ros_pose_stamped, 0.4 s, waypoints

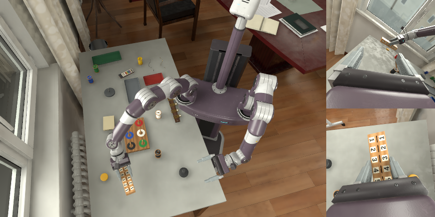R 596 -385 142, 47 36 -81, 61 -79 0, 49. L 478 4 214, 57 -81 -12, -73 -57 37, 94. Base. Camera 869 -91 1373, -51 -15 -85, -28 96 0
right_pose: {position: {x: 0.5965, y: -0.3853, z: 0.1421}, orientation: {x: -0.901, y: -0.305, z: -0.293, w: 0.099}}
right_gripper: {position: 0.0495}
left_pose: {position: {x: 0.4782, y: 0.0044, z: 0.2140}, orientation: {x: 0.717, y: -0.211, z: 0.521, w: 0.412}}
left_gripper: {position: 0.0940}
base: {forward: 0.0000, left: 0.0000, turn_left: 0.000}

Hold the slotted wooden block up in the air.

right_pose: {position: {x: 0.5950, y: -0.3850, z: 0.1437}, orientation: {x: -0.901, y: -0.305, z: -0.293, w: 0.099}}
right_gripper: {position: 0.0394}
left_pose: {position: {x: 0.4779, y: 0.0044, z: 0.2142}, orientation: {x: 0.716, y: -0.211, z: 0.522, w: 0.412}}
base: {forward: 0.0001, left: 0.0000, turn_left: 0.000}
